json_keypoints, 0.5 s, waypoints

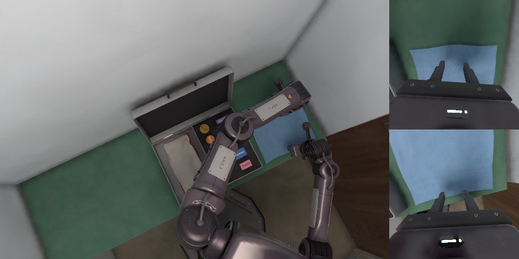R 504 -25 851, 13 12 -99, 68 -73 0, 46. L 617 130 850, 12 12 -99, 68 -73 0, 46. Base. Camera 168 279 2110, 16 8 -98, 47 -88 0
{"right": {"points": [488.6, -38.7, 969.0, 481.4, -0.8, 850.7, 526.3, -49.0, 850.9]}, "left": {"points": [602.2, 115.7, 968.4, 639.7, 105.6, 850.1, 594.7, 153.8, 850.1]}, "base": [0.0, 0.0, 0.000]}

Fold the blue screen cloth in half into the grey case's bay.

{"right": {"points": [494.1, -23.3, 959.0, 482.9, 13.7, 840.7, 533.2, -28.8, 841.0]}, "left": {"points": [618.8, 121.0, 958.3, 657.3, 115.7, 840.1, 606.9, 158.3, 840.2]}, "base": [-0.3, -0.1, 0.001]}
